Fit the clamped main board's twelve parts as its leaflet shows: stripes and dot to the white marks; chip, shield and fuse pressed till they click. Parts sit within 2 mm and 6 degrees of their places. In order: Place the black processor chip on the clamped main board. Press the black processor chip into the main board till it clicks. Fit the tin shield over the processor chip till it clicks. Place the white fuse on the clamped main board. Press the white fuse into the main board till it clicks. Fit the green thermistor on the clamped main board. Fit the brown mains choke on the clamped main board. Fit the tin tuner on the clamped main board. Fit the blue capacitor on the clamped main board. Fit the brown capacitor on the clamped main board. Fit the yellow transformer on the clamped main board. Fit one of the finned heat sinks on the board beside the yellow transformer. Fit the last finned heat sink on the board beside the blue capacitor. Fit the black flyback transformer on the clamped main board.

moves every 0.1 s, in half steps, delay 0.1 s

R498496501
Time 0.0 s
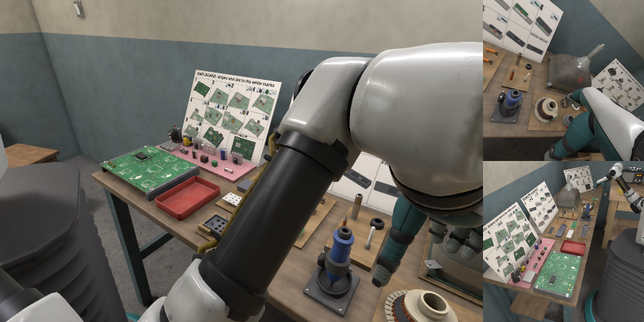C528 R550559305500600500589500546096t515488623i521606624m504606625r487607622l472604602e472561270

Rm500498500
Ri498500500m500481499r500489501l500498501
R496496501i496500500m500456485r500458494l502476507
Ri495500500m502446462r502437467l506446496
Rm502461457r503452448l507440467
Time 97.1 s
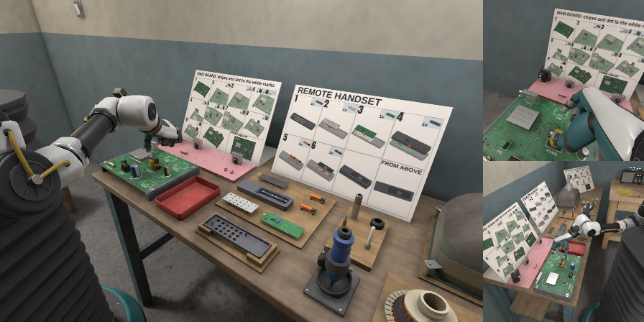C528 R433586446460586531560499580025t515519624i515575625m506543573r491540564l478540556e417551333

R565500582505502507500t500501500m500500501r500500502
R565506584505502507500
R567508583505502507500
R567508583505504507500m500501501
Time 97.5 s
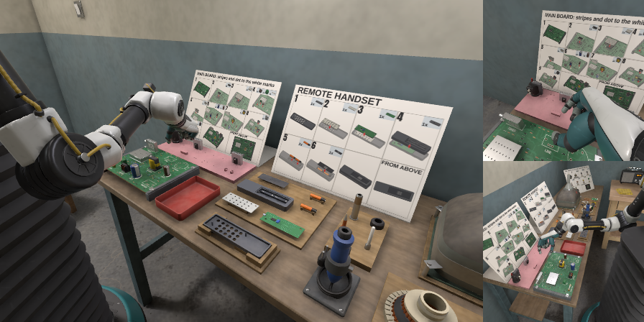C528 R446588463455583534560500580024t515519624i515575625m506543573r491540566l479539559e425551351

R567510583505504507500
R561512577504502505500
R553516567506502504500
R536516546
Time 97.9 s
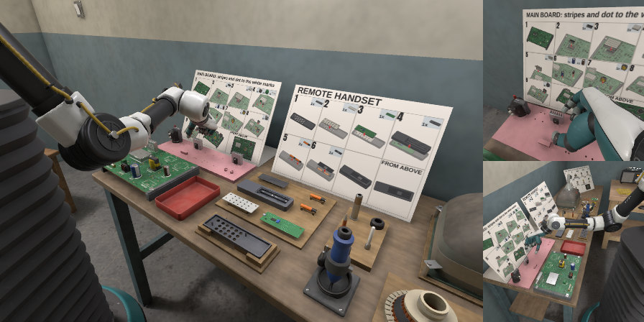C528 R459591479452579537561500579025t515519624i515575625m506544574r491540566l479539559e429548370

R521514526503502501500
R506508510
hold
R497498497
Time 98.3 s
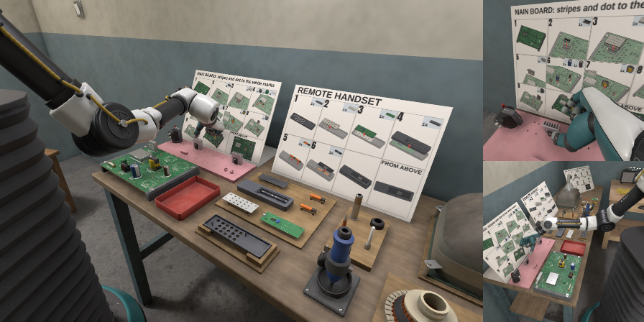C528 R462593483451579538562500579025t515519624i515575625m506544574r491540566l479539559e430547375

hold
hold
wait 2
R499496496
hold
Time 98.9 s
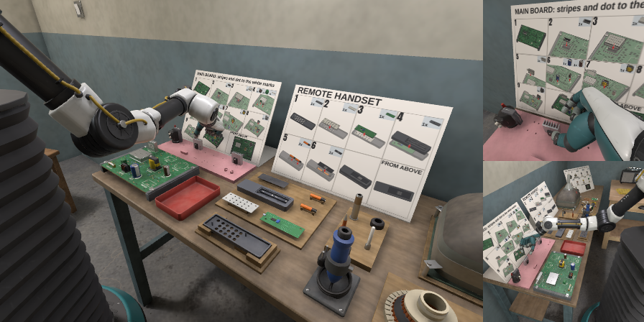C528 R462593482452579538562500579025t515519624i515575625m506544574r491540566l479539559e429547375

hold
hold
R491506506t500505500i500495500
R483516511
R475526514500498500500t500505500i500495500
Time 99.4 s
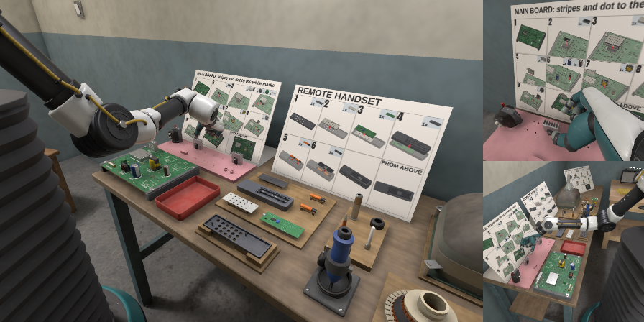C528 R461594483452579538562500579021t515522625i515572625m506544574r491540566l479539559e428547376

R474530515t500504500i500495500
R479526513t499500500i500499500
R487516510500500500500t500506499i501494499m500500499r499500499
R493506503t500503500i500497500m500499500r499500500
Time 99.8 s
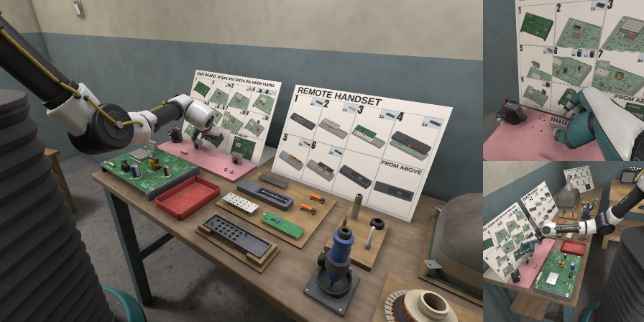C528 R457600486451579538561500579015t515526624i515568625m506544574r490540566l479539559e425548380

Rt500507499i500493499m500500499r500500499
Rt500499500i500501500m500500501r500500501
Ri500501500
hold
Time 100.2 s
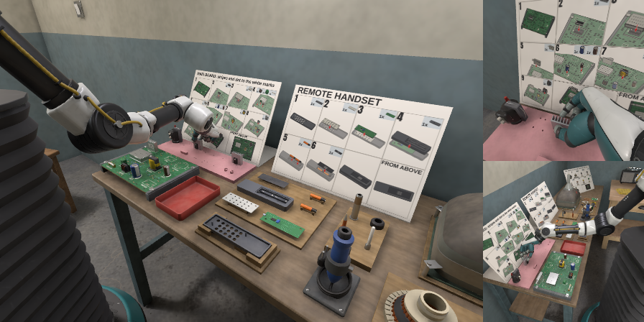C528 R457601486451579538561500579009t515530624i516564625m506543574r490540566l479539559e425548380

R499498498t500504500i500497500
R499500498t500504500
Rt500504500i500496500
Rt500503500i500496500
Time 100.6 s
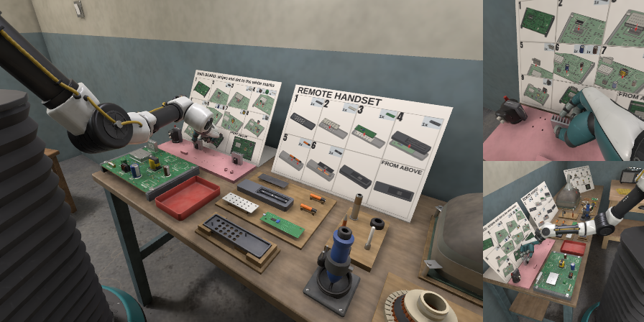C528 R457601486451579538561500579006t515532624i516562625m506543575r490540566l479539559e425548380

Rt500503500i500496500
Rt500504500i500496500
Rt500503499i500497499m500500499r500500499
Rt500508497i501492497m500500497r500500497l500500498
